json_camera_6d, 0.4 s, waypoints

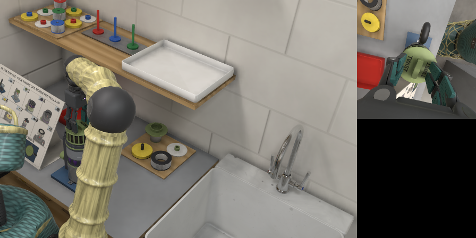R -363 14 1607, -9 81 58, -62 41 -67, 58. Base. Camera 1261, 10 -81 -58
{"arm": {"position": [-0.363, 0.014, 1.607], "rotation": [0.782, 0.418, -0.462, -0.616, 0.409, -0.673], "gripper": 0.058}, "base": [0.000, 0.000, 0.000]}

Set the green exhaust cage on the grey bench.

{"arm": {"position": [-0.364, 0.014, 1.606], "rotation": [0.788, 0.414, -0.456, -0.609, 0.413, -0.677], "gripper": 0.006}, "base": [0.000, 0.000, 0.000]}
